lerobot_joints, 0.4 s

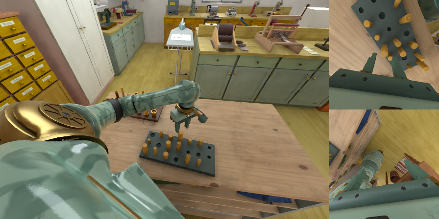R joints 142 74 -119 125 -111 121 -172, 329 -337 368, 0 1 -100, 0 -100 -1, 110. L joints 38 44 -39 110 107 -136 -9, 416 269 130, 0 0 -100, -97 24 0, 42. Torso joints 432. Base. Camera 95 58 613, 50 51 -70, 71 -70 0
{"right_j1.pos": 141.9, "right_j2.pos": 74.3, "right_j3.pos": -118.6, "right_j4.pos": 125.4, "right_j5.pos": -110.5, "right_j6.pos": 121.1, "right_j7.pos": -172.1, "right_grip.pos": 100, "left_j1.pos": 38.1, "left_j2.pos": 43.8, "left_j3.pos": -38.8, "left_j4.pos": 110.1, "left_j5.pos": 107.4, "left_j6.pos": -135.9, "left_j7.pos": -9.5, "left_grip.pos": 39, "t1.pos": 432.4, "forward.pos": 0.0, "left.pos": 0.0, "turn_left.pos": 0.0}

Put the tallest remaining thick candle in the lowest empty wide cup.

{"right_j1.pos": 141.9, "right_j2.pos": 74.3, "right_j3.pos": -118.5, "right_j4.pos": 125.4, "right_j5.pos": -110.5, "right_j6.pos": 121.1, "right_j7.pos": -172.1, "right_grip.pos": 100, "left_j1.pos": 37.1, "left_j2.pos": 43.2, "left_j3.pos": -38.4, "left_j4.pos": 109.7, "left_j5.pos": 105.8, "left_j6.pos": -135.3, "left_j7.pos": -11.0, "left_grip.pos": 39, "t1.pos": 432.4, "forward.pos": 0.0, "left.pos": 0.2, "turn_left.pos": 0.0}
